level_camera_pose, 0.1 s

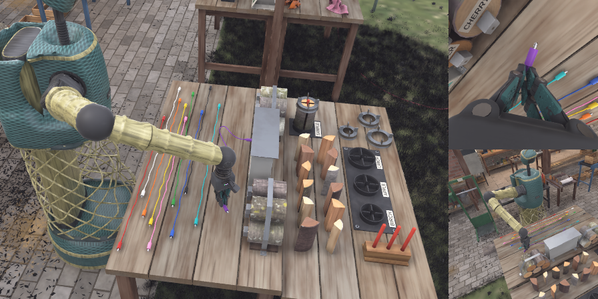R 49 1314 1131, 0 100 0, -91 0 -42, 5. Base. Camera 1405, 3 68 74, 100 -5 0
R512828533500600500409500458005 B500500500

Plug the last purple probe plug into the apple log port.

R512823531500600500424500435000
